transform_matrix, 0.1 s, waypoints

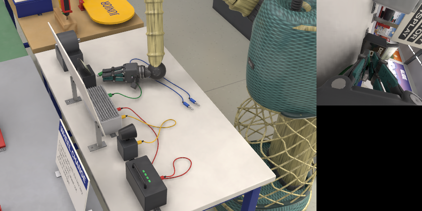R 808 -198 39, 98 -19 -10, 10 3 99, 10. Camera 966 1433 1313, -18 -72 -67, -97 23 2
matrix: 0.183 0.102 0.978 0.808 0.982 0.026 -0.186 -0.198 -0.045 0.994 -0.096 0.039; gripper: 0.010

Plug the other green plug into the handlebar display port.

matrix: 0.210 0.084 0.974 0.813 0.977 0.023 -0.212 -0.196 -0.040 0.996 -0.077 0.040; gripper: 0.000
